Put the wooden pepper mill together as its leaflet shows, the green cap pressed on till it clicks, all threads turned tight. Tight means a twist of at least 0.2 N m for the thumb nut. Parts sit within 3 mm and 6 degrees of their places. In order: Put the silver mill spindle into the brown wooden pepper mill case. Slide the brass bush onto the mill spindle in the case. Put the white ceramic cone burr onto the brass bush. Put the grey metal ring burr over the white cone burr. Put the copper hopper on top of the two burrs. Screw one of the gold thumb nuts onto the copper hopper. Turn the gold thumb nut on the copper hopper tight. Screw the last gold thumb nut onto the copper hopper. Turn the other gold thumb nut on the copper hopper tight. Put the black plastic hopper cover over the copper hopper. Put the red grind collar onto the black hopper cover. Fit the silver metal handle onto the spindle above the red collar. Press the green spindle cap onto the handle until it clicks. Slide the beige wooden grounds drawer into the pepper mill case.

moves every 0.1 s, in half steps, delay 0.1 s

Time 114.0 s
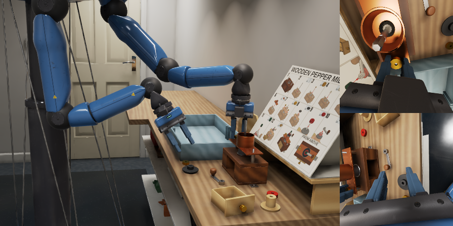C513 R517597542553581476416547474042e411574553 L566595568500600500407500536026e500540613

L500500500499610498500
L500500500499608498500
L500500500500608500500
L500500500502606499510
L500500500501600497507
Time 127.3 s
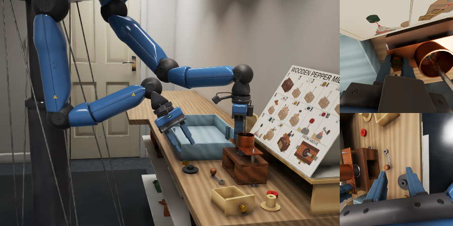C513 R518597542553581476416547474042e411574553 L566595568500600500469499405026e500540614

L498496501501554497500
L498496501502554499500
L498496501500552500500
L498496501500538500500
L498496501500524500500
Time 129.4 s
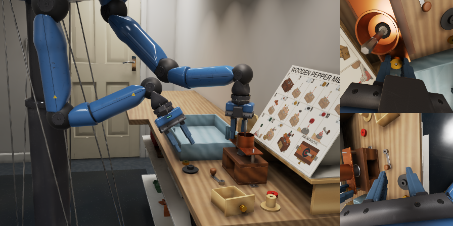C513 R518597542553581476416547474042e411574553 L566595568500600499411501546026e500540614

L498500501502602499500
L498500501500594500510
L500500500500558500508
L500500500499520498500
hold
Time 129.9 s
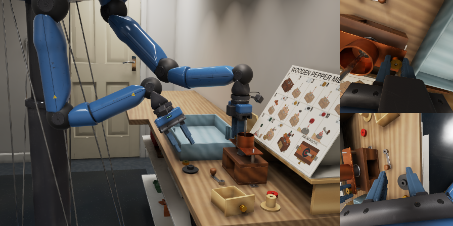C513 R517597542553581476416547474042e411574553 L566595568500600500472500596026e500540614

hold
L500498500
hold
hold
L500476500
L501454502
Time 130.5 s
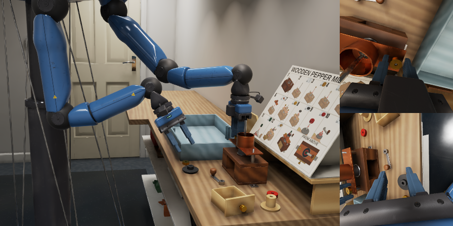C513 R517597542553581476416547474042e411574553 L566595568501600499473501596035e500541614

L503452508
L504462518501498502491
L509474533497486503500
L515486550492472503500
L520490573490462501500
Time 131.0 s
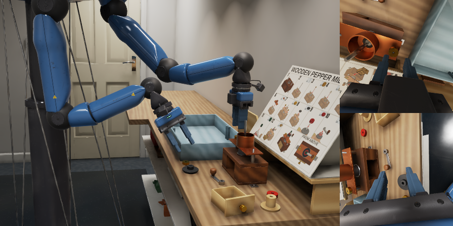C513 R517597542553581476416547474042e411574553 L567585572500600498469502595029e501541616

L527486594489456499500
L531486606489452499500
L531486606487450500500
L533486605489450497500
L535484604490450495500
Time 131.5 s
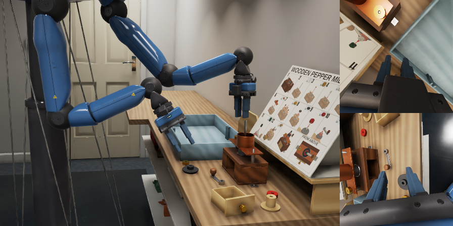C513 R518597542553581476416547474042e411574553 L574581597503599488432511573026e501548631

L534484607490450495500
L534484607489450493500
L533486605491452492500
L531486599493454492500
L529488585494462494500
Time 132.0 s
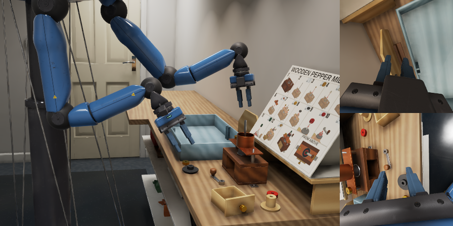C513 R517597542553581476416547474042e411574553 L584577626516597482408521532026e501551646

L522490566496470495500
L512494536499482496500
L504498511
hold
hold
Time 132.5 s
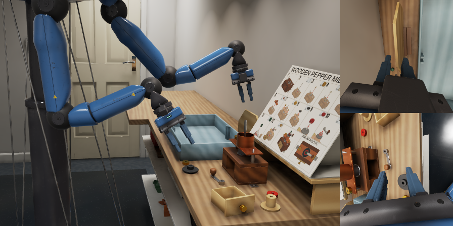C513 R518597542553581476416547474042e411574553 L589575641525595483404526508026e501552653

hold
hold
hold
L499500498
hold
hold
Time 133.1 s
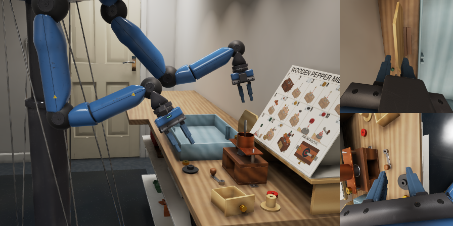C513 R518597542553581476416547474042e411574553 L589575641525596483404526509026e501552653

L498500501
hold
B500498502
B501491506
B503482512
B504473519
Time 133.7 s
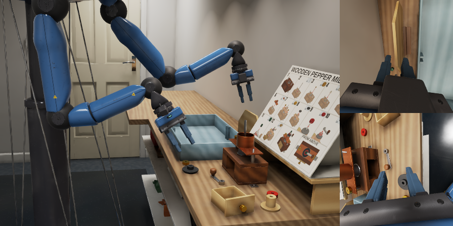C513 R518597542553581476416547473042e411574551 L588576642525596483404526508026e500552652

B505464525
B506456530
B508449535
B509444539
B510439543
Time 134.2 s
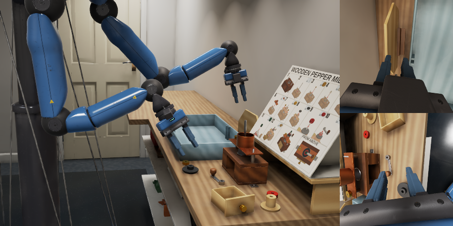C513 R520597532555581481419547465042e413574531 L580575639526596486404526498026e492552640

B511436545
B511434546
B511434546
B511434546
B511437545
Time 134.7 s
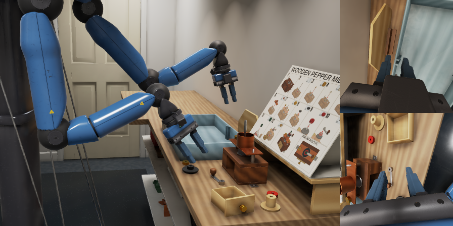C513 R527597517557581491426547451042e422574498 L568575632528596491405526481026e481552619

B510440543
B509445539
B508451534
B506458529
B505465525
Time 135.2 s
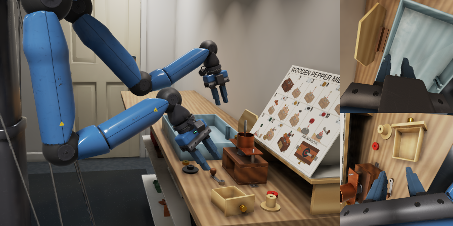C513 R536597505558581501435547440042e435574470 L558575625529596496409526467026e474552599

B504474519
B502483512
hold
hold
hold
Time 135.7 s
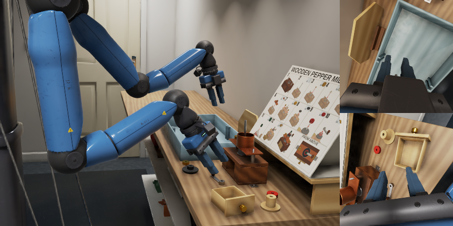C513 R540597501558581504439547437042e441574459 L555575622529596498412526461026e472552590

hold
hold
hold
hold
hold
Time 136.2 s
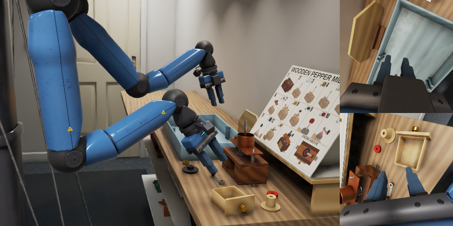C513 R540597502558581504439547436042e441574460 L554575623529596497412526461026e472552591

hold
R491506528498508507508
R481514557499516515500
R477522582501520521500
R472526598500524525500
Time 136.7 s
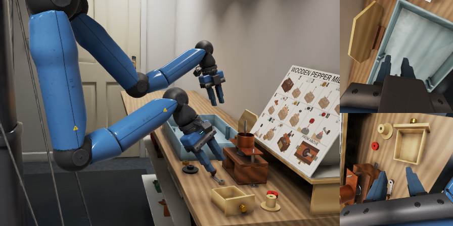C513 R538598508554584500432543440042e445573463 L554575623529596497412526461026e472552591

R469526608501528529500
R465526611504530530500
R464526613508530529500
R465526611510530528500
R467524602513532532500
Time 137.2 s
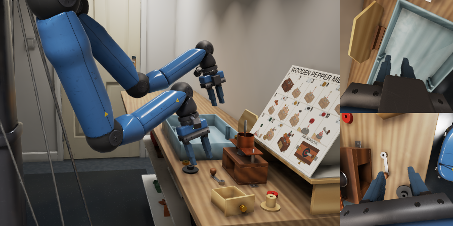C513 R529606537529595491410524462050e460567483 L554576623529596497412526461026e472552591

R470522594515532533500
R472526594515526525500
R476532592511518515500
R479532577508512510500
R485524556507508508500
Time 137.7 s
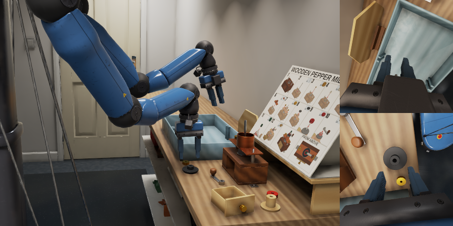C513 R521614564504600497401503489050e471554502 L554576622529596497412526461026e472552591

R492514528506504504500
hold
R500500500
hold
R500502500500500500492
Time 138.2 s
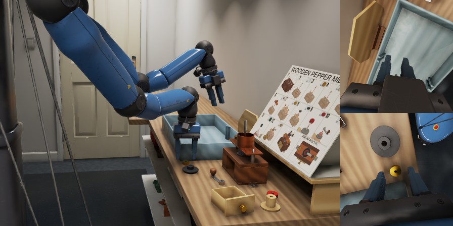C513 R519617572500600500400500493050e473550507 L554575623529596497412526461026e472552591

R502510499
R502518499
R501522497502502499500
R501520497
hold
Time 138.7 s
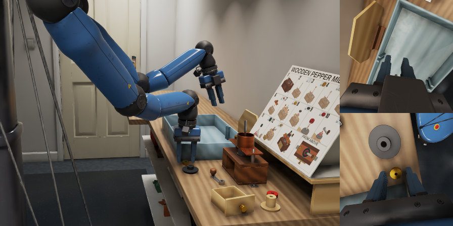C513 R519621571500600500400500493042e473550507 L554576623529596497412526461026e472552591

R500502500
hold
R500500500500500500460
R500498500500500500460
R500498500500500500460
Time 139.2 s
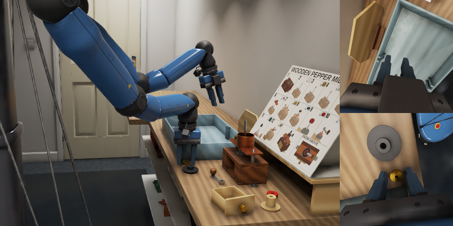C513 R519622571500600500400500494042e473549507 L554575623529596497412526461026e472552591

hold
R500500500500500500466
hold
hold
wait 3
R501478497
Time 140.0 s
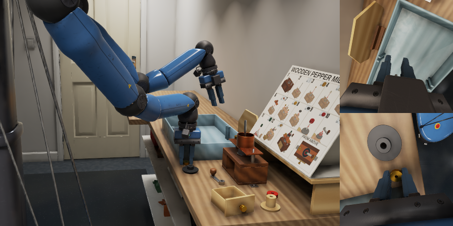C513 R519622571500600500400500494026e473549507 L554575623529596497412526461026e472552591

R504458492500498500500
R510458486500488500500
R520466477500476500500
R534466463500460500500
R545462451500446500500
